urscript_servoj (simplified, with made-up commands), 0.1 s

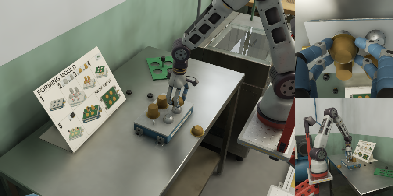R joints -24 20 124 0 36 -65, 673 180 112, 1 0 -100, 0 100 0, 37, tips 19 -26 146, 18 27 146, -18 26 147, -18 -28 147. Torso joints 430. Base. Camera 188 1233 981, 42 -68 -60, -85 -52 0
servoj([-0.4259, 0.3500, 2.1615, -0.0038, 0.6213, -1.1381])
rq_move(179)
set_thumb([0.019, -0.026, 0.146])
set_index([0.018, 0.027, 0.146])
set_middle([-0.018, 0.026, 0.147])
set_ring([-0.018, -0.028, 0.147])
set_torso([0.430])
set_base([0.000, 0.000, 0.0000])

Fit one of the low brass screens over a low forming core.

servoj([-0.4274, 0.3498, 2.1620, -0.0056, 0.6213, -1.1351])
rq_move(209)
set_thumb([0.019, -0.020, 0.144])
set_index([0.018, 0.014, 0.143])
set_middle([-0.018, 0.013, 0.143])
set_ring([-0.018, -0.014, 0.143])
set_base([0.000, 0.001, 0.0011])
